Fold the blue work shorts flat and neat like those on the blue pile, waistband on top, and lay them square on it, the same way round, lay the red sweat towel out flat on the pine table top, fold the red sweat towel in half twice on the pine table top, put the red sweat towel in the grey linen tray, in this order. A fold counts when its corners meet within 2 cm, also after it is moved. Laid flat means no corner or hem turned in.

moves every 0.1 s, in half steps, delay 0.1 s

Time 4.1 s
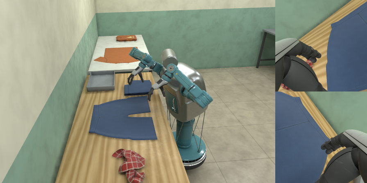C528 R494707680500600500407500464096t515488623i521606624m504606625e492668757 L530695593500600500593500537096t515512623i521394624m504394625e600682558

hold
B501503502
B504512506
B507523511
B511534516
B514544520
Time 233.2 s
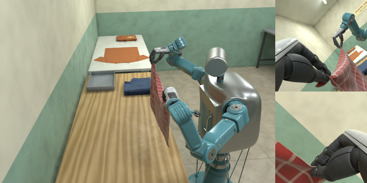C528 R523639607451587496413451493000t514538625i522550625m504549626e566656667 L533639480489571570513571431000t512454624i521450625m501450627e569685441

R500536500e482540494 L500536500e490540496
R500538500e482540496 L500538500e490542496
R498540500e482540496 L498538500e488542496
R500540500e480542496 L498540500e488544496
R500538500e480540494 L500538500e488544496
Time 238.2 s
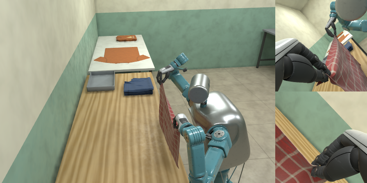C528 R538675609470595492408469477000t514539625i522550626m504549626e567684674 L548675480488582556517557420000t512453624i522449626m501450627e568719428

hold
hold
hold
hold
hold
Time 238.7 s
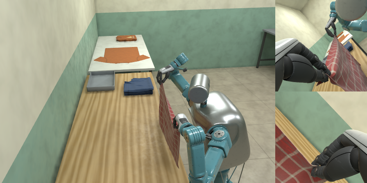C528 R538675609470595492408469477000t514539625i522550626m504549626e567684674 L548675480488582556517557420000t512453624i522449626m501450627e568719428

hold
hold
hold
hold
hold
R492508500500500498500 L492508498498500500500
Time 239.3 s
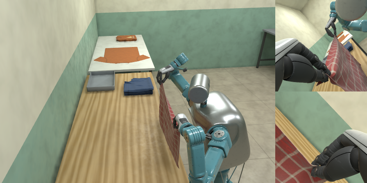C528 R538675609470595492408469477000t514539625i522550626m504549626e567684674 L548675480488582556517557420000t512453624i522449626m501450627e568719428

R484518498502500496500e506506506 L484516498
R478524498502500496500e510508508 L480522498496500498500
R478524498502500496500e506508506 L478524498
R474526498502500494500 L474526500496500500500
R472528498500500494500 L472528498
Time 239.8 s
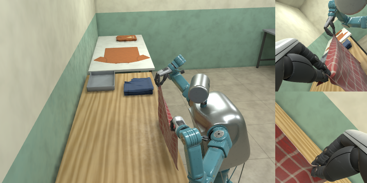C528 R534680608474596493407473476000t514539625i522550626m504549626e568686675 L543680479489583554518555418000t512453624i522449626m501450627e568722429

R468530498500502494500 L470530498498498500500
R466530498502502494500 L468530498498496500500e510514496
R464532498502502494500 L466532496498496500500e518510490
R462536498502502494500 L462534496498496500500e514512494
R458536497502502494500 L460536495498496500500
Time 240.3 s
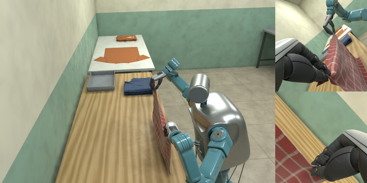C528 R525689608480598495405479477000t514539625i522550626m504549626e565690675 L534689479488584552520554418000t512453624i522449626m501450627e570726429

R456538497502502492500 L460538495498496500500
R456540497502502492500 L458538495498496500500
R456540497502502492500 L458540497496496498500
R454542497502502492500 L458542497496496498500
R452544497502504492500 L456542495496494500500
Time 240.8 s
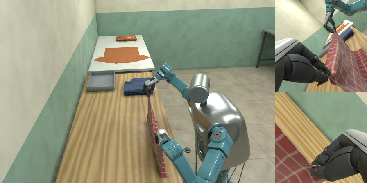C528 R513700607488599497403487479000t514539625i522550626m504549626e561694673 L523700478487586550523551417000t512453624i522449626m501450627e569731431

R452546495502504490500 L454544495
R450544495502502490500 L452544495498496500500
R450546497502502490500e480510488 L452544495496496500500
R450546497502504490500e478516488 L454546495496496500500
R450546497502504492500 L454546495496496500500
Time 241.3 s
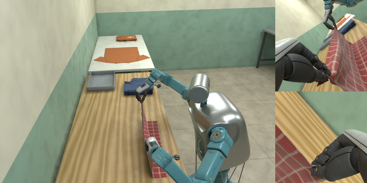C528 R501712606498600499402498481000t514539625i522550626m504549626e554697669 L510712477486587547526549417000t512453624i522449626m501450627e567735434

R450548495502502492500 L452546495496494498500
R452546497502502490500 L454544495
R452546497502504490500 L454544495498496500500
R450546497502504492500 L454544495496496500500
R452546497502502492500 L456544495496496500500
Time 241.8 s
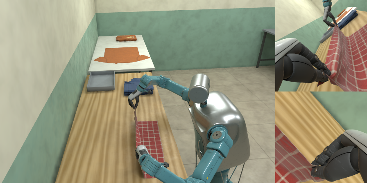C528 R488725605507600501402507484000t514539625i522550626m504549626e547702663 L497725476485588545529547417000t512453624i522449626m501450627e563737438

R454544497500502492500 L458542495496494500500
R454542497500504492500 L458542495496494500500
R456540499502504492500 L458540495
R458540497502502492500 L458538495498496500500
R458538497502502494500 L460536495496494500500
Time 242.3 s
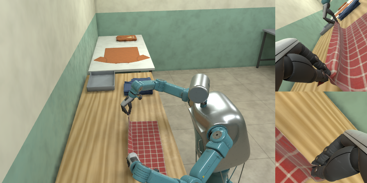C528 R476736604516599502402516487000t514539625i522550626m504549626e541706656 L486736475484589542532545417000t512453624i522449626m501450627e559737443

R460536499502504494500 L464534496496494500500
R464534500500504494500 L466530496498494500500
R464532500500504494500 L466530496498494500500
R466530500500504494500 L468528498498494500500
R470528500502502494500 L470524496498494500500
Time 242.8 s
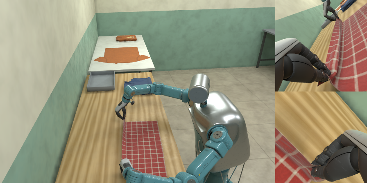C528 R466746603522597502403522490000t514539625i522550626m504549626e535708648 L476746474483590539536543417000t512453624i522449626m501450627e555736447

R472526500502502496500 L472522496498494500500
R472524500500504498500e488500476 L474520496500494500500
R476520500500504498500 L478518496
R480516500 L482516496500496500500
R488510500 L488508496
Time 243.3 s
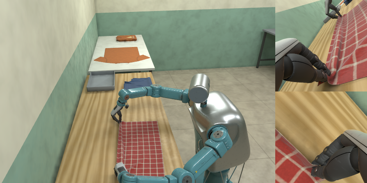C528 R460752603526597502404526492000t514539625i522550626m504549626e532709641 L470752474482591538539542418000t513453624i522449626m501450627e551733451

hold
hold
hold
hold
L494498498500496500500
L490496498500494500500
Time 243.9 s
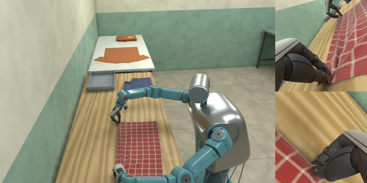C528 R459753602526597502404526492000t514539625i522550626m504549626e531709641 L468753474482591538540542419000t513453624i522449626m501450627e551733451

L486496498500492500500
L482496498500490500500
L480494498500488502500
L480494498500488502500
L480496498500486500500
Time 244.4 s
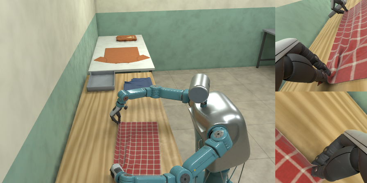C528 R459753602526597502404526492000t514539625i522550626m504549626e531709641 L464752474478591537546542422000t513453624i522449626m501450627e550732452

L478498498500486500500
L480500498500488500500
L482498498500488500500
L486500498498490500500
L488500498498492502500
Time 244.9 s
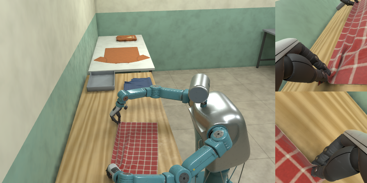C528 R459753602526597502404526492000t514539625i522550626m504549626e531709641 L459753474475591534555542427000t513453624i522448626m501450627e549732453

hold
hold
L498498496
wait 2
L500498494i497521490
L502496494t505482492i498512494m503506495
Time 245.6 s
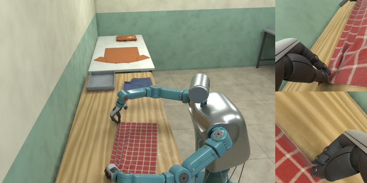C528 R459753602526597502404526492000t514539625i522550626m504549626e531709641 L458753474474591533556542428000t513453624i522448626m501450627e549732453

L504496492t502505500i500494500m502492498
L504496492t502519501i500484501m502485499
L502494492t503523501i499484500m501487499
L502494494t503523499i499485498m502488498
R500500500 L504494496t501511499i499494499m501494499
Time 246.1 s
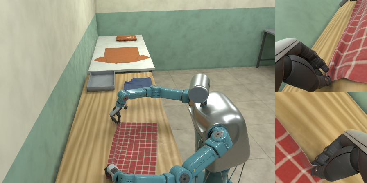C528 R459753603526597502404526493000t514539625i522550626m504549626e532709641 L459752472474591533556542429020t515469625i521433626m503435626e550733452

L504498496i500499500
L504498494
L504498494t499500500
L508496492t499499501i500501500
L510496488
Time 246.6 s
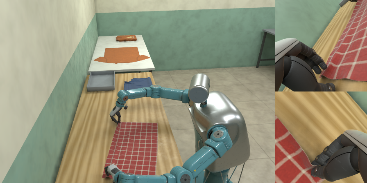C528 R459753603526597502404526493000t514539625i522550626m504549626e532709641 L460752470474591533556542429032t515477624i521431626m504430625e551733451

L512498484
L512498484t500499500
L512498484
L512496486
L508486490498500498500
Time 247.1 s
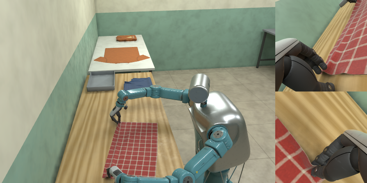C528 R459753603526597502404526493000t514539625i522550626m504549626e532709641 L463751466474591533556542429030t515476625i521431625m504430625e553734448

L506476492496500496500
L504472494494500494500
L504472496494500494500
L504472496494500494500
L502472496494500496500
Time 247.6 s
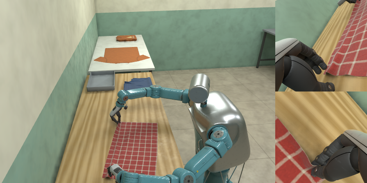C528 R459753603526597502404526493000t514539625i522550626m504549626e532709641 L465744464478593529558537427030t515476625i521431625m504430625e552729447

L502484496
L500494498
L500500500
hold
Rt502516495i498489496
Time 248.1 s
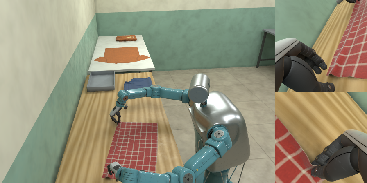C528 R459753603526597502404526493000t514539625i522550626m504549626e532709641 L465742464479594527558534426030t515476625i521431625m504430625e552728447

R498498500t502509497i499496498m500501499
R494498500t501496499i499509500m500512500
R494498500t501487499i500515500m500515500
R494498500t501485499i499518500m500518500
R494498498t500489500i499514500m500511500
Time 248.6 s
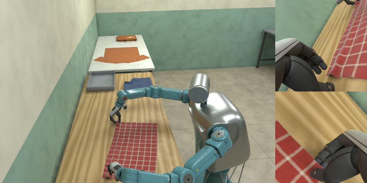C528 R457753603526597502404526493019t515529624i522563626m504564626e531709640 L465742464479594527558534426030t515476625i521431625m504430625e552728447

R494498498i499506500
R494498500
R494498500
R494500500
R494498500
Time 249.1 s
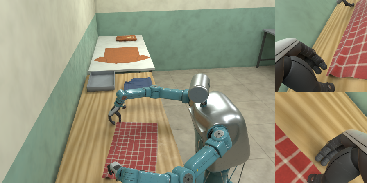C528 R456752603526597502404526493030t515524624i521569626m504569626e530709638 L465742464479594527558534426030t515476625i521431625m504430625e552728447

R492494500
R490490498
R490488498
R490486500
R494478502500498502500
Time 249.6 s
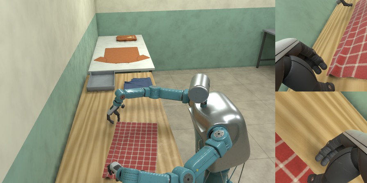C528 R453750602526597502404526493030t515524624i521569626m504569626e529707634 L465742464479594527558534426030t515476625i521431625m504430625e552728447

R500468504500496504500
R502464508500494504500
R502466506500492504500
R502480502
hold
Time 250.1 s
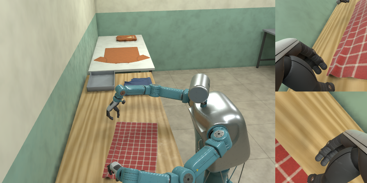C528 R453742603523597503403523488030t515524624i521569626m504569626e530704636 L465742464479594527558534426030t515476625i521431625m504430625e552728447

hold
L492502512500496500500
L484502526500490500500
L480504534500488500500
L478506534502486502500
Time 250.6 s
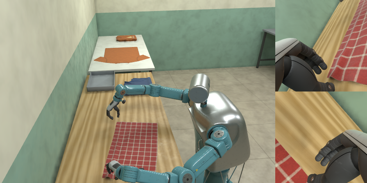C528 R453742604523597503403523488030t515524624i521569626m504569626e530704636 L462742468477594526562534430030t515476625i521431625m504430625e551730448

L476508534502484502500
L476508536502484502500
L476508532502482502500
L478510526502480502500
L480514518502478504500
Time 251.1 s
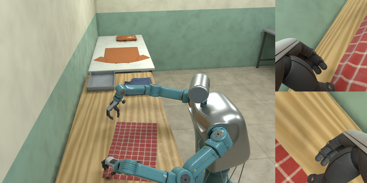C528 R453742604523597503403523488030t515524624i521569626m504569626e530704636 L456744477472593523573536442030t515476625i521431625m504430625e551735452

L482514508502476504500
L486518502502472504500
L488518500502470504500
L488518500502478504500
L488516502502488504500
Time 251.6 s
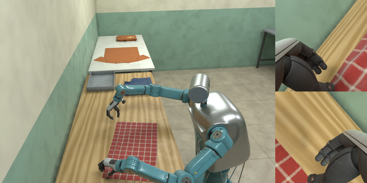C528 R453742603523597503403523488030t515524624i521569626m504569626e530704636 L451749478464592517583540461030t515476625i521431625m504430625e554741453

L488514502500494502500
L488512502
L488506502
L486504502
L488500502
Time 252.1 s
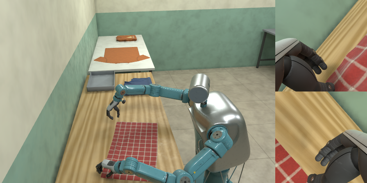C528 R453742604523597503403523488030t515524624i521569626m504569626e530704636 L448752478463591516584541463030t515476625i521431625m504430625e552741455

L490496502
L494488500
L498484500
L502480500500502498500
L504478498500506498500
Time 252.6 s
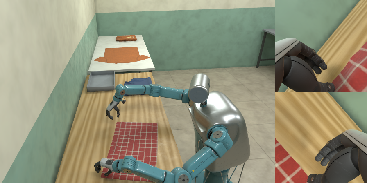C528 R453742604523597503403523488030t515524624i521569626m504569626e530704636 L446748478463592516584540463030t515476625i521431625m504430625e550739456

L508478496498510496500
L512478496498512496500
L514478494498512496500
L514480494496514494500
L514480496496514494500
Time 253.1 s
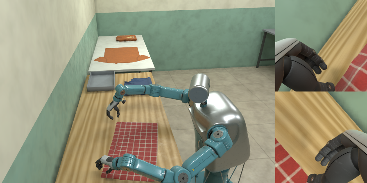C528 R453742603523597503403523488030t515524624i521569626m504569626e530704636 L450742477469593518580536453030t515476625i521431625m504430625e549733454

L514482498498512496500
L508488498
hold
L500500500
hold
Rt500498500i500502500m500502500 Lt500503500i500497500m500498501
R498496494500498500500t500493500i500508500m500508500 L502494502498494498500t500508500i500492500m500492501
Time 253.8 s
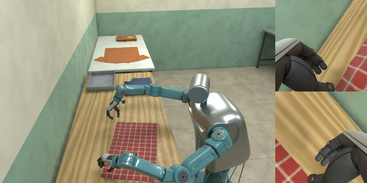C528 R453742604523597503403523488031t515524624i521569626m504570626e530704636 L452740477471594519578534448031t515476625i521431626m504430625e548731454

R498490488500494502500t500487500i500513500m500513500 L504488506498488496500t500513500i500487500m500487500
R498486482500492504500t500487500i500513500m500513500 L506482508498484494500t500512500i500488500m500488500
R496486480498490504500 L508480510496480494500
R494486478498488502500 L510478514496478494500m500497500
R496486476500488502500 L512478518496476492500
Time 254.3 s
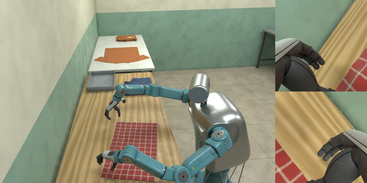C528 R452738599520598504404520480060t515510624i521584626m504584626e529703633 L454735479474596511587529461059t515490625i521416626m504416626e548731453

R496484474500488504500 L514476520498476492500
R496482476498488504500 L516476524498474492500
R496482478498486504500 L518476528498472490500
R496484478498484504500 L522478532498470490500
R496484482498484504500 L524480534498468490500
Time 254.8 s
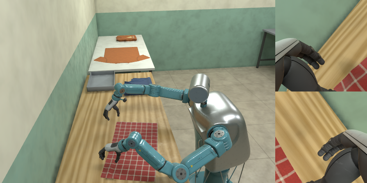C528 R451734593516599505407517468060t515509624i521584626m504585626e528701629 L459729485480598503597520484059t515490625i521416626m504416626e546728456

R496486486498484506500 L525484538498468490500
R498488492498484506500 L525488540500468492500
R498490496498484504500 L527494542500468492500
R498490498498484504500 L531498546500466492500
R500490498498482504500 L535498552500466492500
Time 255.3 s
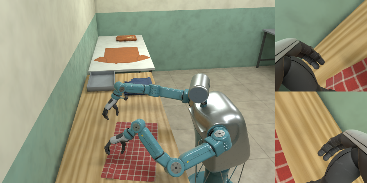C528 R450731590511599505412512453060t515509624i521584626m504585626e528700629 L466727496488599498598513515059t515490625i521416626m504416626e541726465

R500490498498482504500 L537500558502466492500
R498492498498484506500 L539500563502468492500e483482542
R498492498496484504500 L541498569502470494500e484454522
R500492500496484504500 L543498571502470494500e486414502
R500494500498484504500 L545500571504470494500e488394504
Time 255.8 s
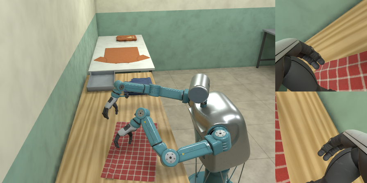C528 R450728590506600504421507440060t515509624i521584626m504585626e528700629 L478726514494600497590507543059t515490625i521416626m504416626e537716473

R500494500498484504500 L545502569504470494500e494396518
R500496500496486504500 L545502569504472494500e496410538
R500496500496488504500 L545500569504474494500e499424550
R500498500498488502500 L541500567504476496500e503436554
R500496500498488502500 L539498565504478498500e505448558
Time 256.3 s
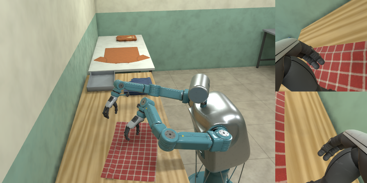C528 R450727590502600502429503429060t515509624i521584626m504585626e528701629 L490727533499600498576502565059t515490625i521416626m504416626e536693483

R500498500498490502500 L537498560502480498500e507460558
R500500500498490502500 L535500554502482498500e509464554
R500500498498492502500 L531500548502484498500e509474550
R500498500498494502500 L525500540502488498500e509478544
R500500500498496500500 L514500524
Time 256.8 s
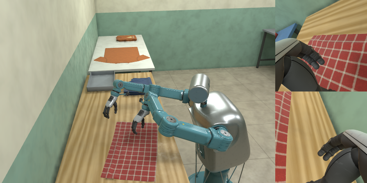C528 R450727590500600500435500424060t515509624i521584626m504585626e528701629 L499727547500600500564500577059t515490625i521416626m504416626e538684497

L504500508500498500500
L500500500
hold
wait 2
B499498503
B497491512
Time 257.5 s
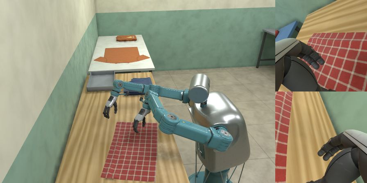C528 R450727589501600500436500423060t515509624i521584626m504585626e527701628 L500726548500600500564500577059t515490625i521416626m504416626e539684499

B495480525
B493470538
B492461549
B490453558
R500500502 B489447565
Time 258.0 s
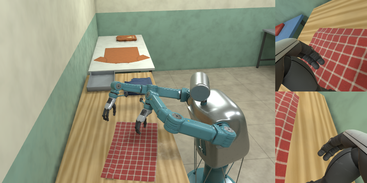C528 R448727579501600500447500415060t515509624i521584626m504585626e519701628 L504726544500600500553500585059t515490625i521416626m504416626e551684501

B489444570
B489443572
B489443572
B489445569
B490448564
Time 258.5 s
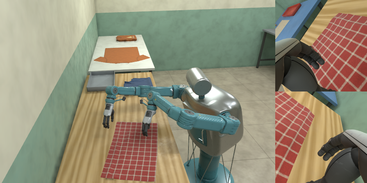C528 R450727558501600500472500404060t515509624i521584626m504585626e505701624 L513726540500600500527500596059t515490625i521416626m504416626e570684511

B491454557
B492462548
B493472537
B495482525
B498491512
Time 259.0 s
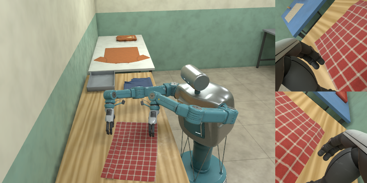C528 R454727544501600500491500400060t515509624i521584626m504585626e496701620 L519726538500600500509500600059t515490625i521416626m504416626e580684520

hold
hold
hold
hold
hold
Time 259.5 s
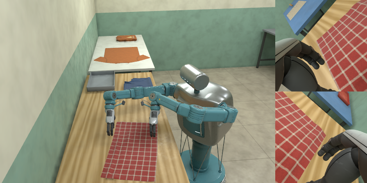C528 R455727543501600500492500400060t515509624i521584626m504585626e496701620 L520726538500600500508500600059t515490625i521416626m504416626e580684520

R500510500 L500510500
R502518498 L502518498e502500496
R500526498 L502526496e504494496
R500532498 L504530496e504498494
R502536498500502500500 L504536498500502500500
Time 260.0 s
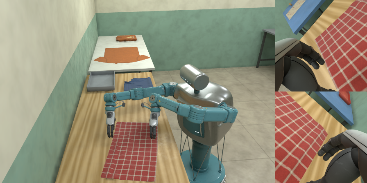C528 R455732543501600500492500400060t515509624i521584626m504585626e495704621 L520732537500600500508500600059t515490625i521416626m504416626e580684519

R502540498 L502540496
R502542498 L504542496
R502542496 L504544496
R502542496 L504544496500502500500
R502540498500502500500 L504540496
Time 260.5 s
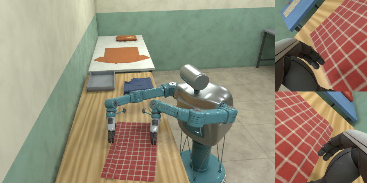C528 R456743542501600500491500400060t515509624i521584626m504585626e494711623 L521743536500600500509500600059t515490625i521416626m504416626e580690516

R500536498 L504536498
R500534498 L502534498
R502530498 L502530496
R502522498 L502522498
L502510500
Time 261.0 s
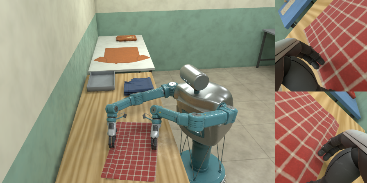C528 R456752541501600500490500400060t515509624i521584626m504585626e495716624 L522752535500600500509500600059t515490625i521416626m504416626e580694515

R500504500 L500504500
hold
hold
R500502500 L500502500
R500504500 L500506500
R500506500 L500508500
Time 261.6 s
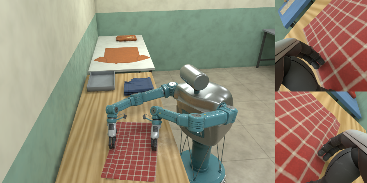C528 R456753541501600500490500400060t515509624i521584626m504585626e495716624 L522753535500600500509500600059t515490625i521416626m504416626e580695515

R500506500 L500506500
R500506500 L500506500
R500506498 L500506500
hold
R500502500
